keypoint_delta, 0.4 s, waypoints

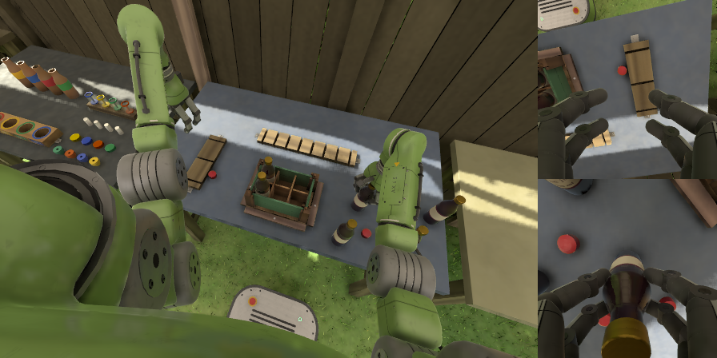R 335 695 365, 0 100 0, -45 0 89, 33, tips 19 -24 146, 18 24 146, -18 22 146, -18 -22 146. L -256 494 501, 1 100 0, -86 0 52, 42, tips 19 29 147, 18 -29 147, -18 -29 147, -18 29 146. Base. Camera 806, 0 85 52, 100 0 0

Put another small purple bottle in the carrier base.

R483421504494499511508499490t500523490i500466485m500470486r500531486 L500500500495500501503500497t500500500i500500500m500499500r500500500 B500500500
